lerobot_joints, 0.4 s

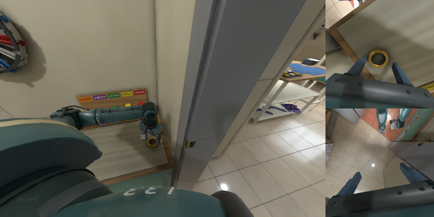R joints -21 134 55 105 137 -99 48, 348 -229 1291, 0 0 -100, 0 100 0, 110. L joints 42 56 -60 113 62 -89 50, 388 264 869, 0 2 -100, -1 100 2, 73. Torso joints 453. Base. Head 29 40. Camera 104 41 1390, 67 36 -64, 48 -88 0
{"right_j1.pos": -21.0, "right_j2.pos": 134.3, "right_j3.pos": 54.9, "right_j4.pos": 105.1, "right_j5.pos": 136.6, "right_j6.pos": -99.1, "right_j7.pos": 48.4, "right_grip.pos": 100, "left_j1.pos": 41.9, "left_j2.pos": 56.3, "left_j3.pos": -60.1, "left_j4.pos": 112.5, "left_j5.pos": 62.1, "left_j6.pos": -89.2, "left_j7.pos": 50.2, "left_grip.pos": 66, "t1.pos": 452.8, "forward.pos": 0.0, "left.pos": 0.0, "turn_left.pos": 0.0, "pan.pos": 28.5, "tilt.pos": 40.2}

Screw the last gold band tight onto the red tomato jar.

{"right_j1.pos": -21.0, "right_j2.pos": 134.3, "right_j3.pos": 54.9, "right_j4.pos": 105.1, "right_j5.pos": 136.6, "right_j6.pos": -99.1, "right_j7.pos": 48.4, "right_grip.pos": 100, "left_j1.pos": 40.2, "left_j2.pos": 55.2, "left_j3.pos": -60.9, "left_j4.pos": 110.5, "left_j5.pos": 60.6, "left_j6.pos": -86.7, "left_j7.pos": 49.6, "left_grip.pos": 66, "t1.pos": 452.8, "forward.pos": 0.0, "left.pos": 0.0, "turn_left.pos": 0.0, "pan.pos": 28.5, "tilt.pos": 40.1}
